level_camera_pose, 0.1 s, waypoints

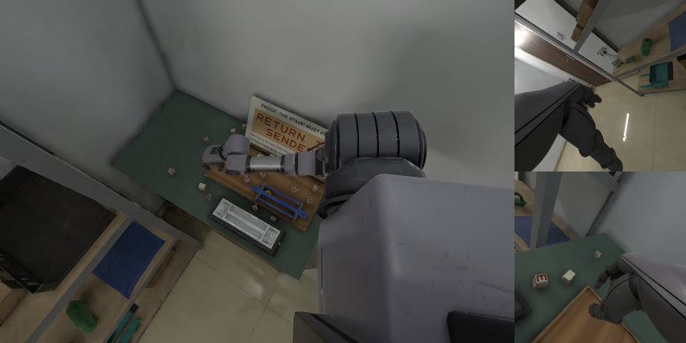R -179 884 410, -5 100 -1, -97 -4 24, 16, tips 15 25 125, 22 68 126, 5 44 74, -11 40 66, -27 37 60. L -149 819 -325, -3 94 -34, 96 12 26, 96, tips 15 12 123, 26 -105 124, 5 -106 125, -16 -106 122, -40 -102 103. Base. Head -83 66. Camera 1751, 0 91 41, 100 0 0
R455721353495600499403496524016t500500500i500500500m500500500r500500500l500500500 L463705169497594466596512526096t500500500i500500500m500500500r500500500l500500500 B500500500 E500500

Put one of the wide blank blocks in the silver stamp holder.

R462722358495600502430495572016m500500499l500500501 E501500
